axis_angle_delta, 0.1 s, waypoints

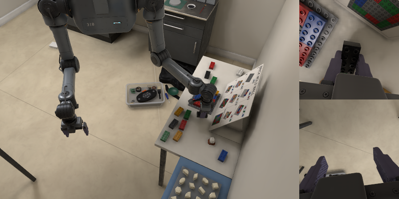R 469 -206 119, 0 0 -100, 0 -100 0, 94. L 366 517 55, 0 0 -100, 98 -18 0, 30. Base. Camera 1117 143 1193, -62 5 -79, 9 100 -1

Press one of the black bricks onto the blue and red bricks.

right position: 0.0 0.0 0.0
left position: -3.9 3.2 1.4; rotation: 0.00 0.00 1.00 19.7; gripper: 0.0
base: 0.0 0.0 0.0
